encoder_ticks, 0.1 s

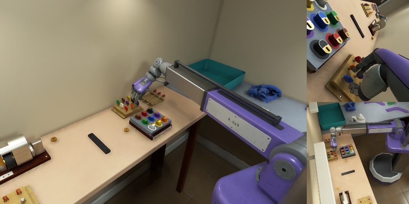R joints -9 90 251 41 -85 -116, 772 234 79, 30 15 -94, -44 90 0, 24, tips 15 28 122, 24 67 123, 7 67 123, -8 30 74, -18 31 66. Torso joints 644. Base. Camera -134 577 684, 76 -37 -54, -39 -92 8
1950,3067,251,2517,1076,731,24,15,28,122,24,67,123,7,67,123,-8,30,74,-18,31,66,644,0,0,2048

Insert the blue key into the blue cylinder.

1949,3065,250,2517,1081,728,24,15,28,122,24,67,123,7,66,123,-8,31,77,-18,32,68,644,0,0,2048
